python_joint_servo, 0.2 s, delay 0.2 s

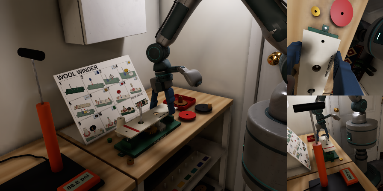R joints -21 31 115 5 45 -76, 430 170 86, -22 -2 -98, -97 -6 22, 83. Torso joints 150. Base. Camera -129 870 517, 66 -65 -37, -71 -70 -6
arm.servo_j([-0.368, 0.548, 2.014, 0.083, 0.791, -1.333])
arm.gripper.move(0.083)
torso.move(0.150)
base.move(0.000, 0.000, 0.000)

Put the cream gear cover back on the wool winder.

arm.servo_j([-0.365, 0.576, 2.020, 0.091, 0.751, -1.344])
arm.gripper.move(0.072)
